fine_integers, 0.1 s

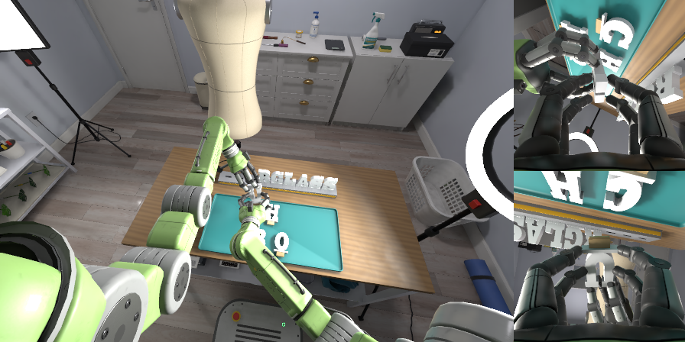R 510 70 128, 88 2 -47, -11 98 -17, 48, tips 18 -31 146, 18 33 146, -18 28 145, -18 -27 145. L 546 86 170, -32 -54 -78, 90 8 -42, 20, tips 18 18 147, 18 -18 147, -18 -18 147, -18 19 146. Base. Camera 107 11 839, 60 8 -79, 14 -99 0
50979,6988,12816,-2213,20531,-1101,4781,1840,-3105,14581,1842,3276,14604,-1842,2811,14538,-1842,-2716,14532,54607,8595,17021,18058,22327,-9988,1993,1819,1763,14677,1842,-1829,14661,-1842,-1810,14674,-1842,1854,14649,0,0,0

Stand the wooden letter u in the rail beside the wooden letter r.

51063,7039,12758,-2215,20539,-1106,3317,1839,428,13159,1842,-1644,12163,-1842,-1569,12283,-1842,1594,12294,54404,8187,16324,18059,22312,-10015,1187,1819,1263,14677,1842,-1329,14661,-1842,-1310,14674,-1842,1354,14649,-13,-18,-1
